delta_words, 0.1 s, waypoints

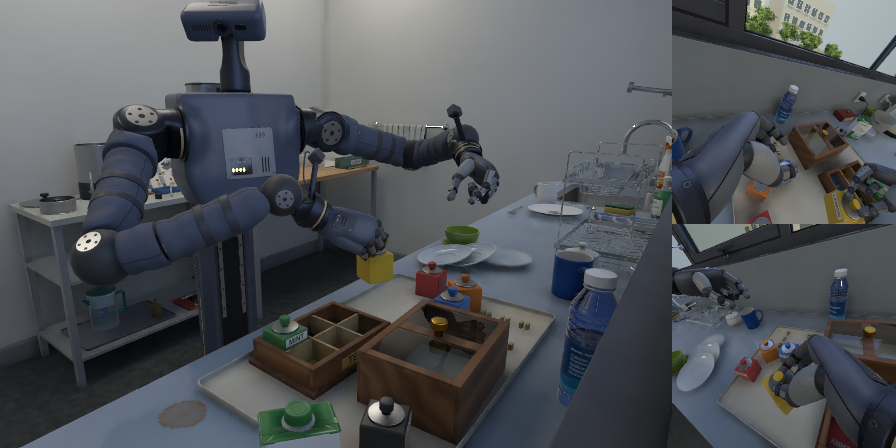R 75 269 856, 37 65 66, 87 0 -49, 5, tips 15 32 124, 16 59 125, 6 44 65, -10 41 57, -21 40 52. L 259 185 912, -58 58 -58, -71 0 71, 18, tips 15 -24 125, 15 -70 126, 6 -43 74, -10 -40 66, -21 -39 60. Base. Camera 431, 0 26 97, 100 0 0

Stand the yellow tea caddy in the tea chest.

R left 30 near 50 cw 19 close 5t501511497i502490496m500501498r500500500l500501499 L up 1 tipaway 0 open 1t500500500i500500500m500500499r500500500l501500499 B500500500
